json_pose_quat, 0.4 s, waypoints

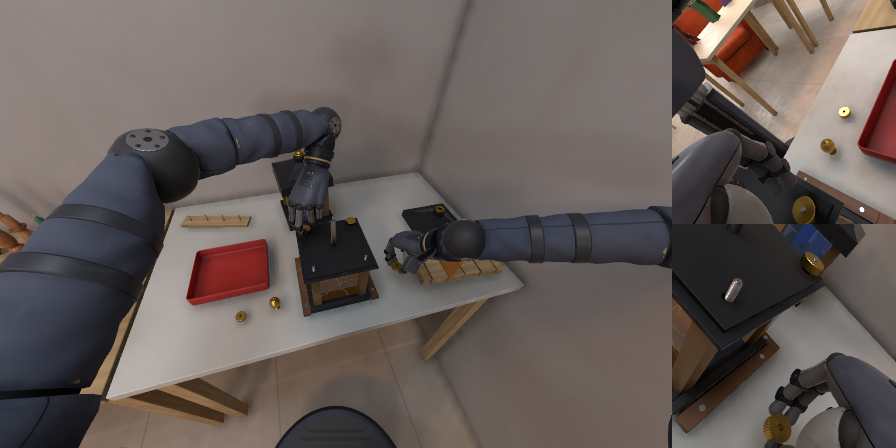R 479 -162 90, -1 0 -100, 87 50 0, 18, tips 14 32 124, 24 65 125, 6 64 125, -10 43 56, -22 42 51. L 530 75 201, 0 1 -100, 94 -33 0, 33, tips 15 -22 125, 24 -71 125, 6 -71 125, -10 -40 66, -21 -39 59. Base. Head 0 45. Camera 132 -1 590, 71 0 -70, 0 -100 0
{"right": {"position": [0.479, -0.162, 0.090], "rotation": [0.003, -0.500, -0.866, -0.001], "gripper": 0.018, "thumb": [0.014, 0.032, 0.124], "index": [0.024, 0.065, 0.125], "middle": [0.006, 0.064, 0.125], "ring": [-0.010, 0.043, 0.056], "little": [-0.022, 0.042, 0.051]}, "left": {"position": [0.530, 0.075, 0.201], "rotation": [0.003, -0.816, -0.579, -0.003], "gripper": 0.033, "thumb": [0.015, -0.022, 0.125], "index": [0.024, -0.071, 0.125], "middle": [0.006, -0.071, 0.125], "ring": [-0.010, -0.040, 0.066], "little": [-0.021, -0.039, 0.059]}, "base": [0.000, 0.000, 0.000], "head": [0.001, 0.782]}

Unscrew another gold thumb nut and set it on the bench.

{"right": {"position": [0.480, -0.164, 0.033], "rotation": [0.000, -0.520, -0.854, -0.003], "gripper": 0.003, "thumb": [0.015, 0.040, 0.122], "index": [0.023, 0.060, 0.124], "middle": [0.006, 0.059, 0.123]}, "left": {"position": [0.530, 0.076, 0.201], "rotation": [0.002, -0.815, -0.579, -0.003], "thumb": [0.015, -0.023, 0.125], "little": [-0.022, -0.039, 0.059]}, "head": [0.002, 0.783]}
